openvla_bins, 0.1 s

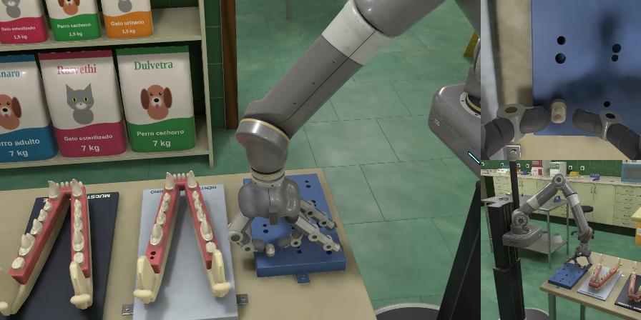R 61 172 1074, 7 80 60, 99 -11 3, 23, tips 0 -24 158, 30 125 157, 0 22 160, -30 123 159. Base. Camera 1754, -2 -81 -59

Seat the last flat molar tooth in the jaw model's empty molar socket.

128 129 129 128 128 128 38 128 128 128 128 128 128 128 128 128 128 128 128 128 128 128
